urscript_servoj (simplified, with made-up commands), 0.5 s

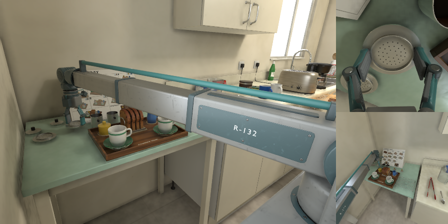R joints -18 92 255 255 0 -92 64, 972 302 47, 0 0 -100, -71 -70 0, 66. Torso joints 616. Base. Camera 20 427 398, 77 -55 -33, -58 -82 1
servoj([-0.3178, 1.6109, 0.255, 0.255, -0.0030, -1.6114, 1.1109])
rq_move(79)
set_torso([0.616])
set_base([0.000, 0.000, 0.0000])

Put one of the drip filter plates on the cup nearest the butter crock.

servoj([-0.3095, 1.7343, 0.211, 0.211, -0.0058, -1.7398, 1.0284])
rq_move(110)
